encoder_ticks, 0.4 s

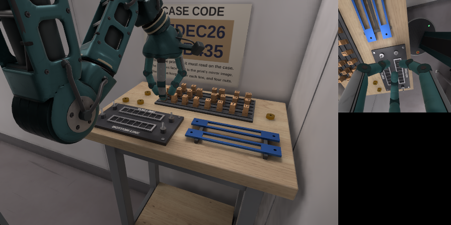R joints -24 -7 142 -25 -101 -152, 332 61 139, 0 0 -100, -96 29 0, 25, tips 0 -21 153, 18 10 152, -18 10 153. Torso joints 770. Base. Camera 14 -308 354, 58 64 -50, 73 -68 -1
1779,1963,3663,1763,899,320,25,0,-21,153,18,10,152,-18,10,153,770,0,0,2048

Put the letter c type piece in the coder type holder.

1783,1963,3665,1765,898,317,25,0,-20,153,18,11,153,-18,11,153,770,0,0,2078
